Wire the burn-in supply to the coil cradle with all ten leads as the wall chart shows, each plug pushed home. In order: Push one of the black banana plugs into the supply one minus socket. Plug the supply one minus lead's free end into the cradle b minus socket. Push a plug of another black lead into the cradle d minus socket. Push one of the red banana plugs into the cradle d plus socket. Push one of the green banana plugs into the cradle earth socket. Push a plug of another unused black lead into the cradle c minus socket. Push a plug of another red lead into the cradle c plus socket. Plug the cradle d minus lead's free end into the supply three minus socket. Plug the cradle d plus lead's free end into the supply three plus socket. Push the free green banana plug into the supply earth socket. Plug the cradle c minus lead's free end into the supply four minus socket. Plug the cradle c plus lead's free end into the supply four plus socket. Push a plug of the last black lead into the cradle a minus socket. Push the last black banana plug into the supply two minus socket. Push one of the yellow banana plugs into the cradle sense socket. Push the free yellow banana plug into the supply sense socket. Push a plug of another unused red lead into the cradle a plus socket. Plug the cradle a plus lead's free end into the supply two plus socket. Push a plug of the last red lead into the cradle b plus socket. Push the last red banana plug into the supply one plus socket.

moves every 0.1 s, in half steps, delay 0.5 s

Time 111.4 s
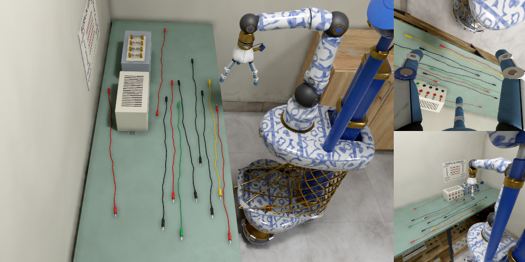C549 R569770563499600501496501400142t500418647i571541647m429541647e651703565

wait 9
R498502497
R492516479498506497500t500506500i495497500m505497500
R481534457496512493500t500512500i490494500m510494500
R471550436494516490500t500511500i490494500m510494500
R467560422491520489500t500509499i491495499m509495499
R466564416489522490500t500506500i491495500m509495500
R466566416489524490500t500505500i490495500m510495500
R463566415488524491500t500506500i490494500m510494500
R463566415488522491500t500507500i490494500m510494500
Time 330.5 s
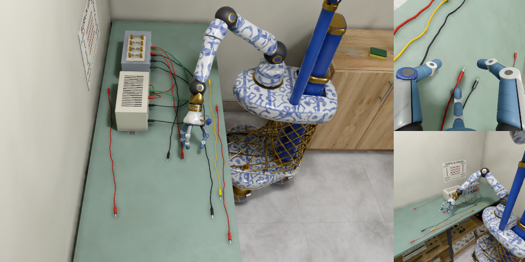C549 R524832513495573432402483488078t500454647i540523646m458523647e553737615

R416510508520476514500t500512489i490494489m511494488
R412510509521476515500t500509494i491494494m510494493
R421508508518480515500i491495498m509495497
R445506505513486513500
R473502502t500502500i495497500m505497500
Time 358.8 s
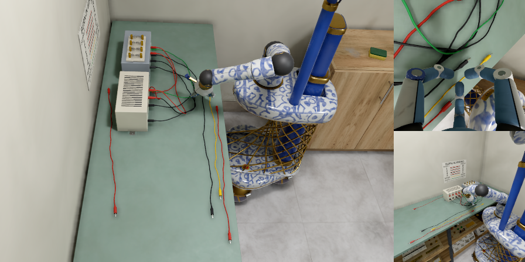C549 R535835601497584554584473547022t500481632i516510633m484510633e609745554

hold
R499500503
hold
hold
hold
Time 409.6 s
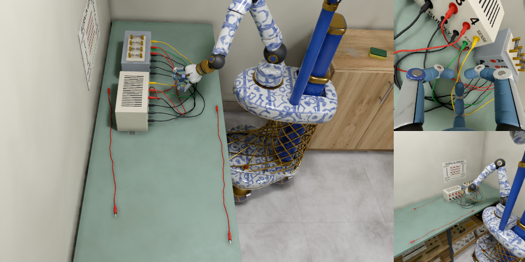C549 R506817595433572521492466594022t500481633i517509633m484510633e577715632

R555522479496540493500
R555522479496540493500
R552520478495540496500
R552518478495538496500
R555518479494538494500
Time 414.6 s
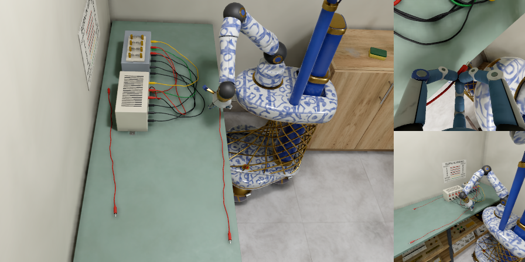C549 R556833580497585553584473547005t500488632i507504630m491506631e561729610

R458466539505462501500
R455474541505462501500
R454482544505462504500
R453490542505462504500
R452496545505462504500i497498499m504497497e524482537
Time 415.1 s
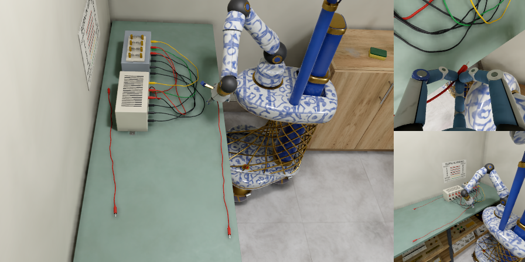C549 R549825586484583553571472564004t500488632i507504630m491506631e567722616

R451498546505462504500t500504498m505496497e525484538
R452500545503462505500t500505497i496498498m506496496e530482538
R452498545503462505500t500505497i497498498m506495496
R451498546503462505500
R451500546502462503500t500505497i497498498m507495495
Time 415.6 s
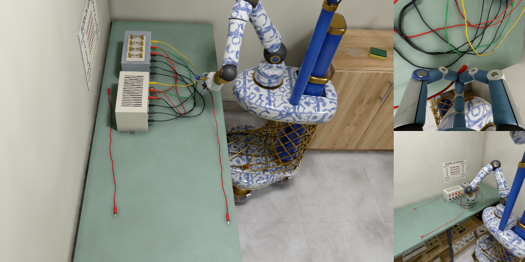C549 R536821597464580548545470584004t500488632i507504630m491506631e574716625

R451500546500460504500
R452500548501460506500
R452500548501462506500
R451498546500462507500
R449498547500462507500e513502546
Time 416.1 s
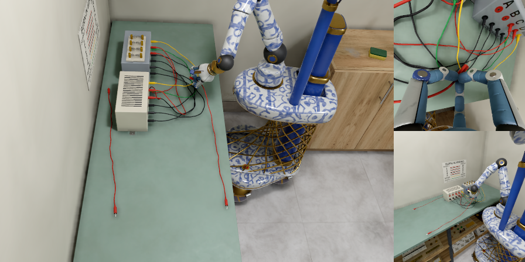C549 R523820608449577537518468593002t500489632i505503629m491506632e581713633

R449500547499462505500e506510557
R449500547499462505500e504516565
R449500547500464507500
R447502544499472505500
R442506540498484504500
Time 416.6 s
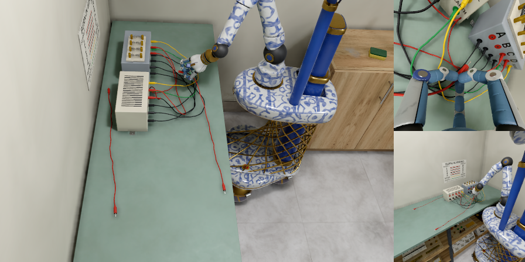C549 R510820619435574517486466593002t500489632i505503629m492505632e589710641

R440512529i497499499m506496496
R441518519m507496495
R445520510t500505497i496498498m507495495
R455520503500500500500
R475512501
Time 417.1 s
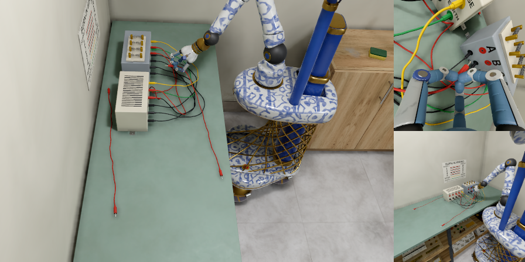C549 R496821631431572497460465585002t500489632i505503629m492505632e589714656

hold
Rt500505497i497499498m506496495
Rt500504497i498499499m505496496
R498500497
R487498494499502498500
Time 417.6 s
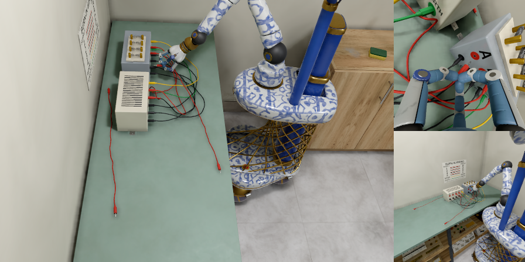C549 R482826635431572496459465584002t500489632i505503630m492505633e578722661

R479494492501504497500
R478494495
R482498497
R488500500
hold
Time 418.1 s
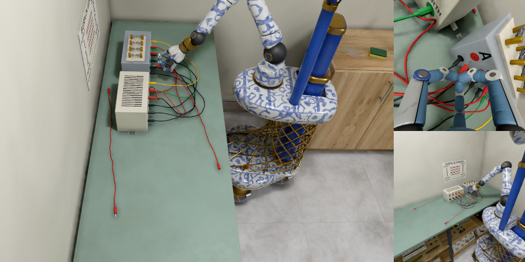C549 R482826634430572496459465585002t500489632i505503630m492505633e578723661

hold
hold
R501504502500500512500t500506497i496498498m507496495
R499504503499498526500t500510494i491495494m512493491
R498500504497498534500t500514490i486492488m518489484
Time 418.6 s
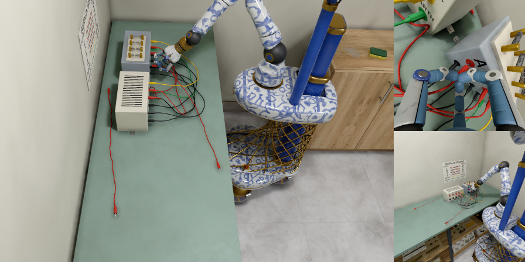C549 R477825633431573497460465585002t500489632i505503630m491505633e574722656

R495496499497496534500t500515489i485492487m519488483e500572593
R491496496498498527500m519488482
R487498501499498517500
R484500500t500515488i485491486m520488482
R483498499
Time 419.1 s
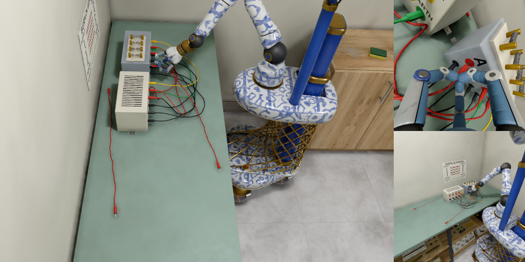C549 R477826634423564497464461585001t500490633i505503630m491505633e574727664

R477500497
R474500499
R481500500
hold
hold
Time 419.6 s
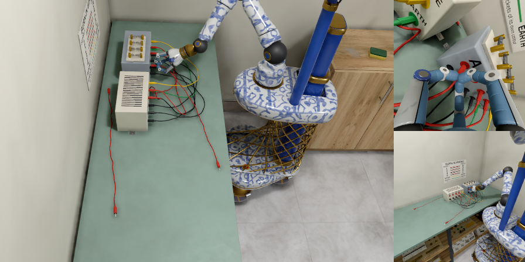C549 R476825633414552495469457585001t500490633i504502630m491505633e574738678

R496500500t500514489i488494489m518490484
R507500500t500506494i498499496m509496492
R509500499t500496499i509505502m497502498
Rt500492500i513507503m492505500
Rt500490502m491505501
Rt500494501m494503501
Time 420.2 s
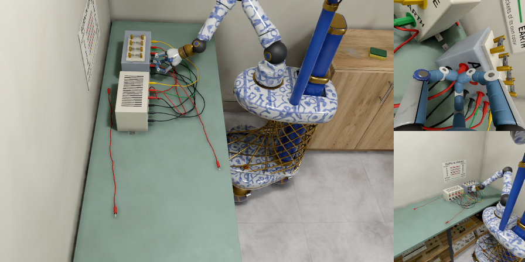C549 R474825633414551495469457585001t500489633i503502629m490504633e573739677

Rt500498500m498501500
R503496501499500498500
R515482502501500490500t500501500
R532464502501500483500
R546456495502500476500
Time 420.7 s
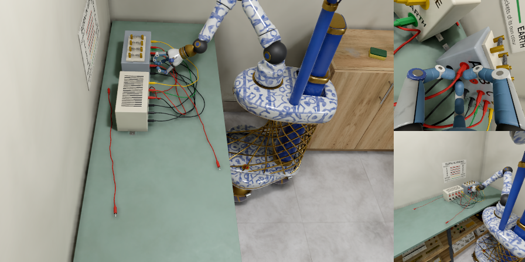C549 R475825633414551495469457585021t500481633i515508632m484509633e574739678

R551458488502498473500
R548470464502488480500
R547486439500478488500
R547500423500468493500
R549506410500462493500
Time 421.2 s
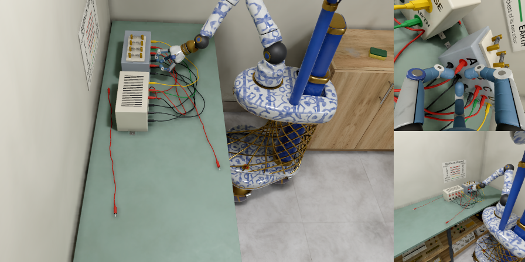C549 R480820634419558495466459585023t500481633i517509633m483510632e578731673

R549510407500462493500
R549512407501462495500
R549514407503460493500
R548514406503460493500
R549514407503460493500
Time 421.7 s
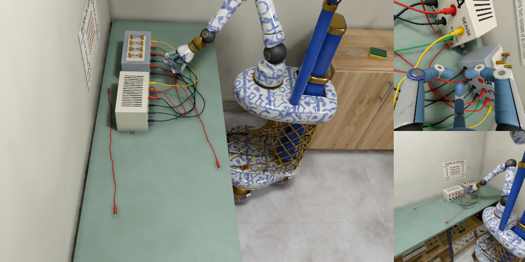C549 R493816619429568483446463576022t500481633i517509633m483510632e588716659

R549512407501460495500
R549512407501462495500
R548514406504462495500
R548514406504462495500
R549512407504460495500
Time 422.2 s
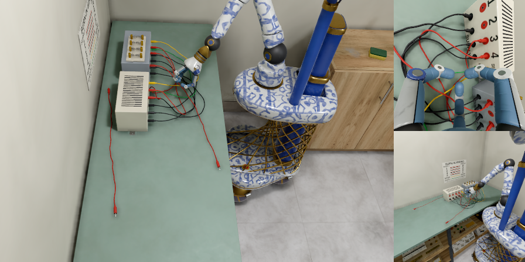C549 R507820594443573462421465551022t500481633i517509633m483510632e586716656

R548512408504460495500
R548514406505462497500
R548514406505462497500
R548512406505462497500
R549512407503462498500
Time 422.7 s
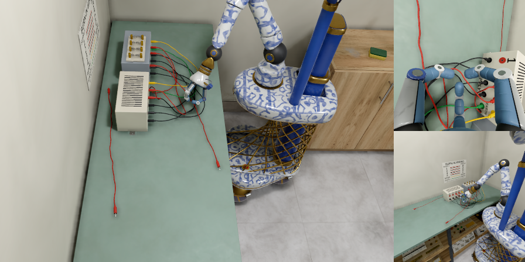C549 R520824568462577448407467519022t500481633i517509633m483510632e579716647

R549514407504462500500
R548516406506462499500e487516417
R548518406506462499500e490520413
R548520406504462500500
R547522411505464501500
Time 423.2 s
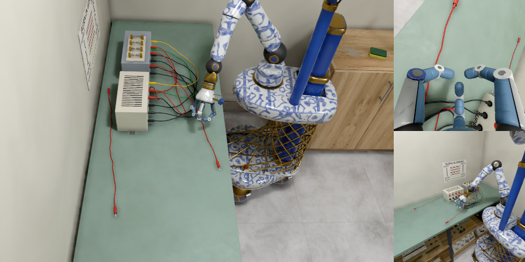C549 R534827543484580442406470484022t500481633i517509633m483510632e571718630

R538520423505470501500
R530514442503476501500
R516506469500486500500
R505502490
hold
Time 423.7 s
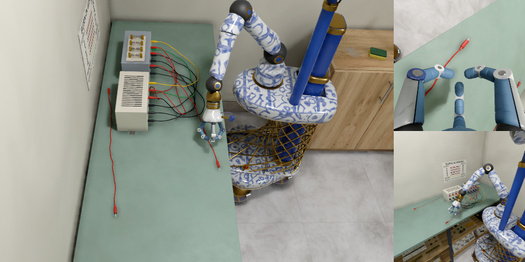C549 R547833517505583445417472451022t500481633i517509633m483510632e567724609

hold
hold
hold
R501520490t500504500i496498500m504498500
R501542478501502502500t500502499i497499499m503499499
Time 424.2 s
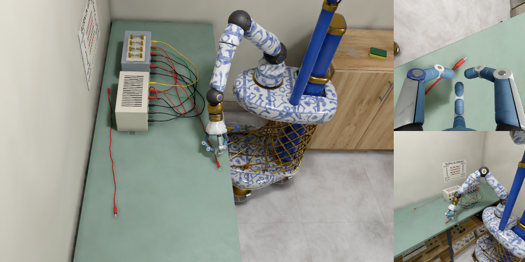C549 R553836507513584448426473438022t500481633i517509633m483510632e566729597

R500546477t500502500i498499500m501499500
R503538482t500501499i499500499m501499499
R503532489t500503499i496498498m503498498
R502528492t500500499i499500500m501500500
R501514495500500500500t500501499i497498499m502499499
Rt500500501i500500501m500500501
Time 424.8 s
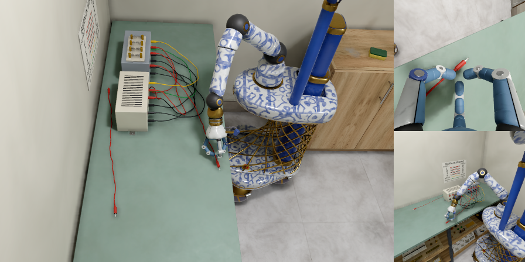C549 R553841504512585448425473439017t500484632i514508632m486509632e564732595

Rt500500501i499499499m500499500
Rt500502499i497498498m502498499
hold
Rt500502499i497498499m503498499
hold
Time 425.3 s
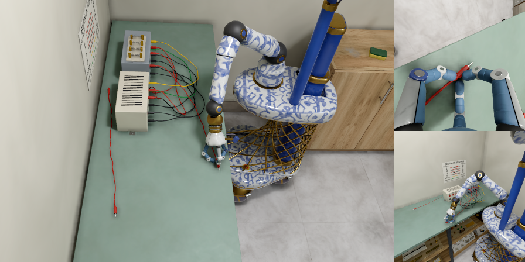C549 R553848502512585448425473439013t500485631i512507631m488507631e562737590

Rt500502500
hold
R500502500
R500500500m501499499
R500490500
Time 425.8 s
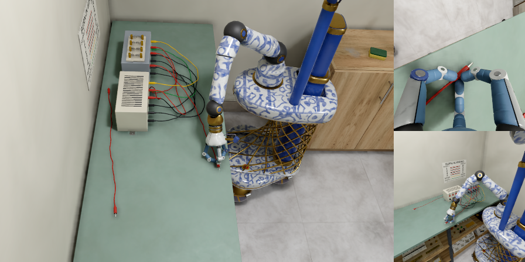C549 R554848502512585448425473439008t500487631i510506630m490506630e562737590

R498478501t500502499
R499462505t500503499i498499500m502498499
R499450510t500502500i499500501m500499500
R498442513m501498500
R497442514t500502499
R496462509i499499500m502497499
R499486503m502498499
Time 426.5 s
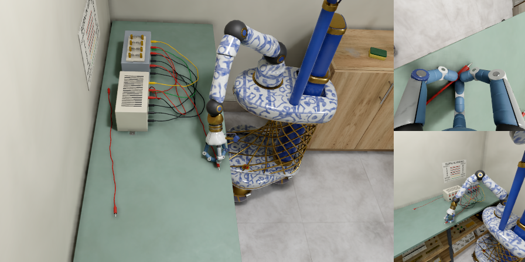C549 R553846502512585448425473439006t500488631i509505630m491506630e563736591

hold
Rt500503498m503497497
Ri498500499
Rt500504498m504496497
Ri498499499
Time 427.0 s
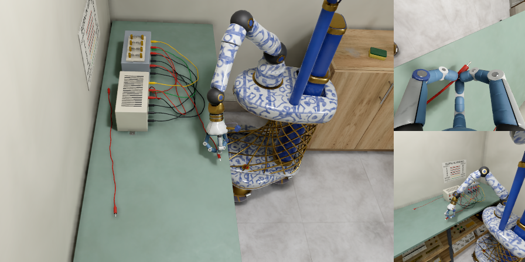C549 R553832505512585448425473439005t500488632i508504631m491506631e568728596

hold
R496492505503506501500t500504497
R486478515507520500500t500503498m503497499
R479464524510530501500m502498499
R475460532511536503500
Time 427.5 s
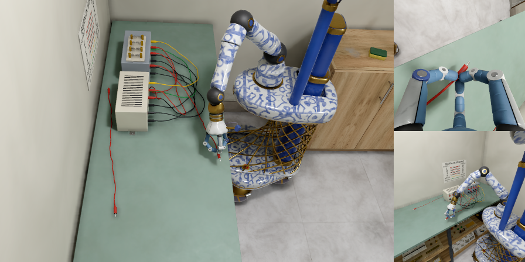C549 R553833505512585448425473439005t500488632i507504630m491506631e568728596

R470462535513538502500t500503498m503497498
R466468537512540500500t500504498i499499500m504496497
R463476539511540498500t500504497i498499499
R462482542509538499500t500505497i497498498m505496495
R460488543506538499500i497498498m506495495
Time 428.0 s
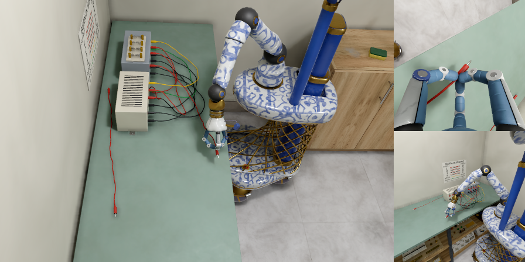C549 R550828507505587451418475448003t500489632i506503630m491506632e574723596

R459494544506540499500
R460498545504540500500
R458498546501540502500
R458498546499540503500
R460500545498540504500
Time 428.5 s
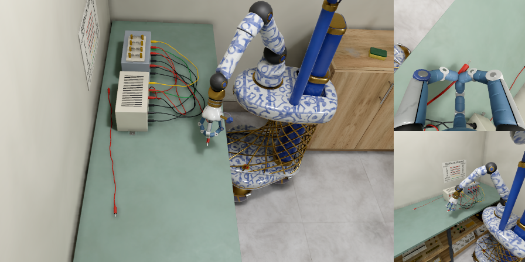C549 R540821518490591460405479478002t500490632i505503630m492506632e586716596

R459500544496540505500
R461500544494540506500
R460500543495538508500
R461500544495538510500
R460500543494538513500
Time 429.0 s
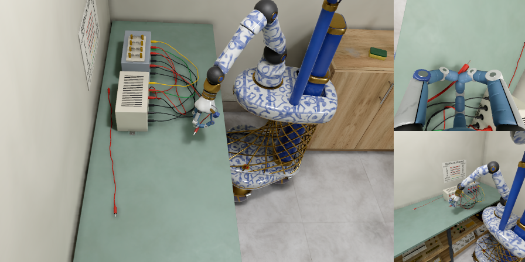C549 R529820530477592467403480513002t500490632i505503630m492506632e590714596

R462502542493538516500
R464502541496536516500
R464502541496536516500
R464500541495536519500
R464502541496536521500
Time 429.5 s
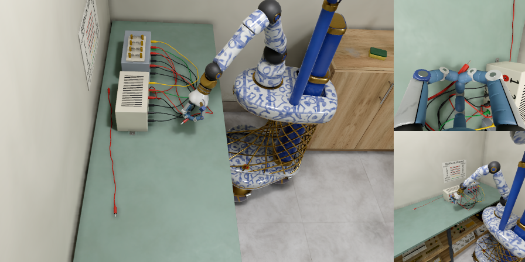C549 R518820542461588473415477548002t500490632i505503630m492506632e594713595

R462500537500532519500
R457502537499526514500
R450508537499516510500
R444516531501508506500m505495496
R442520521t500504498i498499500m505496497
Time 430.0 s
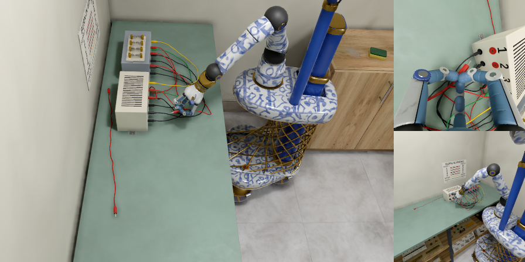C549 R507820553442580484439471574002t500490632i505503630m492506632e600716586

R447522509t500505497i497499499m505495496
R459520506i497498498m506495495
R480510502t500506496i496498497m507494494
Rt500505497i497498498m506495495
Ri498499499m505496496
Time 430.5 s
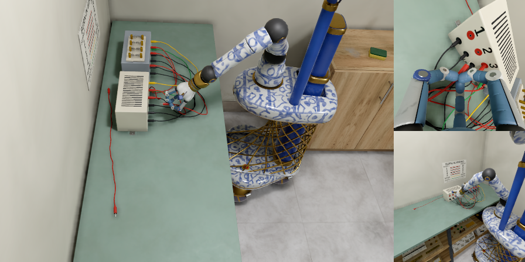C549 R495821563432573496459466584002t500490632i505503630m492506632e599723576

hold
R497500499
R490498495501506497500
R480498491500512496500
R479498492500510496500
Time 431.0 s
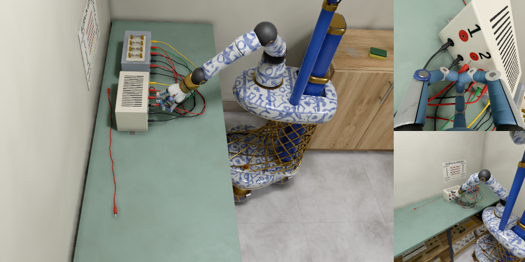C549 R486825564431573496459465584002t500490633i505503630m492506633e590726576

R482500497
R490500499
hold
R498498501m506495496
Rm505495496
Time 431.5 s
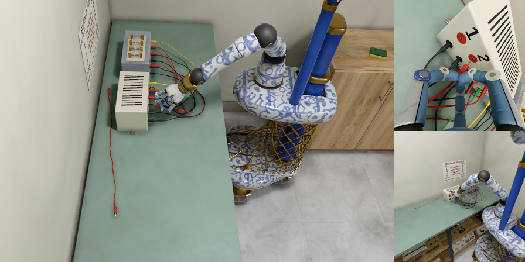C549 R484825563433574499462466586002t500490633i505503630m492507633e590728574

Rm506495496
Rt500505497i497498498m507495495
R498502501500498507500t500509494i492495494m511492491
R498502501499496522500t500514490i487492488m517489484
R498502501500494531500t500513490i487492489m516489485
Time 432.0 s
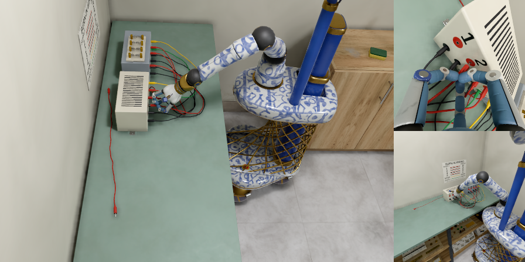C549 R482825563433574500463466587002t500490633i505503630m492507633e588730573

R497500502500492535500t500514490i486492488m518488484
R495500503500494531500t500515489i485491487m519488483
R491500501499496522500
R488500500498498513500i485491486m519488482
R484500500
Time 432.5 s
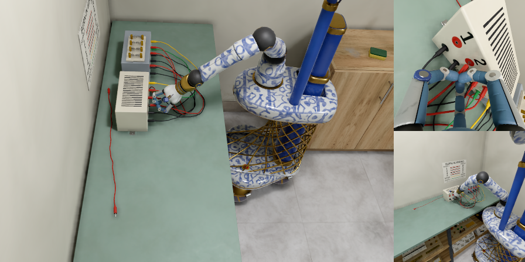C549 R482825563428570499464464586001t500490633i504503630m491506633e590731571

R478500499
R474500499
R477502500
hold
hold
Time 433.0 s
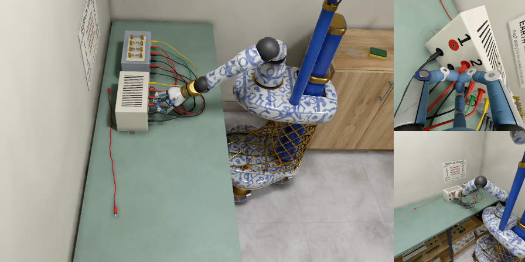C549 R481825563415552495468458585001t500490633i504503630m491506633e593736564

R496500500i486492487
R507500503t500510492i492495492m514491488
R508500502t500500497i503502499m502498495
Rt500492499i512507502m493503499
Rt500490500i512507503m491504500
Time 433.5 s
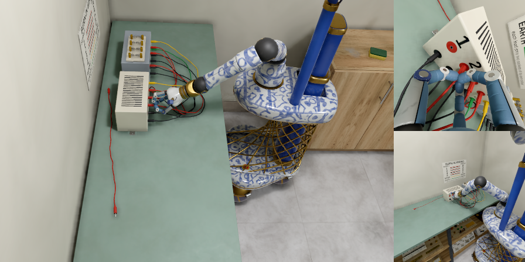C549 R479825563415552495469458585001t500490633i504502630m491506633e592737564

Rt500491501
Rt500497501m496502501
hold
R510490501501500495500t500496500i505503500m496502500
R524472502501500486500t500491500i509505500m492505500
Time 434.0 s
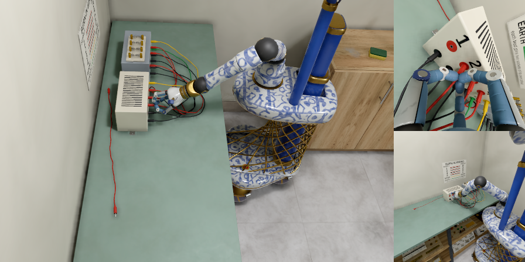C549 R480825563415552494469458585005t500488632i507504629m491506631e592737564

R538458505501500478500t500487502i513508503m488507503
R547454509501498474500t500487507i515509510m485509510
R546466514502494468500t500484513i515509513m485509513
R531482521501486467500t500487511i511506510m489507510
R519492524501480467500i506503505
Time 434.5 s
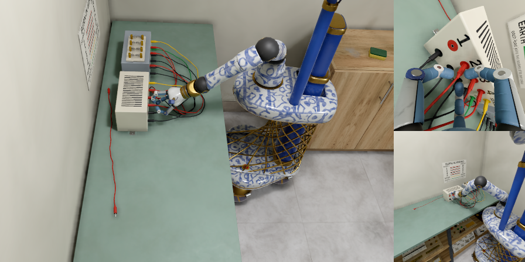C549 R481824563415553495468458585024t500479633i517510633m482510633e593736565

R513492525501478467500m498501501
R513492525501476467500
R512494528501474467500t500499499
R514498531502472468500
R517500532501470471500
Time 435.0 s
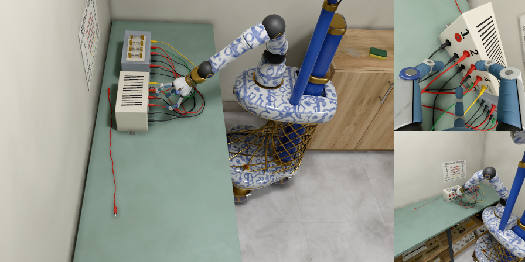C549 R492816566430571492455466582072t500457645i538522645m462522645e596719583

R520504533502468476500
R521508539500464481500
R521510543495462491500
R524510544488464500500
R523510542485466507500
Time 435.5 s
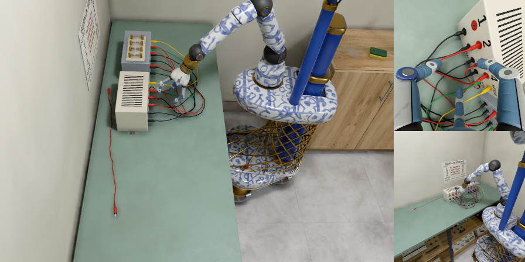C549 R496816574456588482431480569077t500454646i540523647m460523646e585713607

R521508539481468511500
R519506535476472514500
R518504534474474515500
R514504531473476516500
R513502529470478516500e490524592
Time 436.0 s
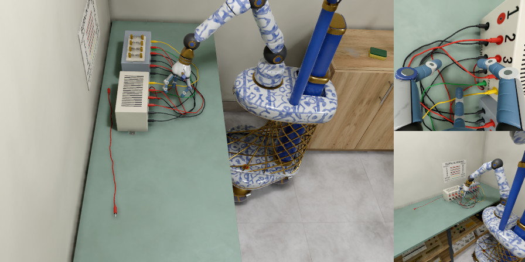C549 R502818584474592470411489544077t500454646i540523647m460523646e581712621

R512502528469478514500
R514500527469478514500
R510500520476482510500
R504500511487490506500
hold
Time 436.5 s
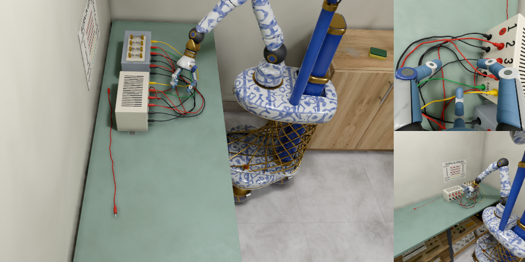C549 R507820592473580446404483523077t500454646i540523647m460523646e581713640

hold
hold
B500501500
B500504500
B499509500
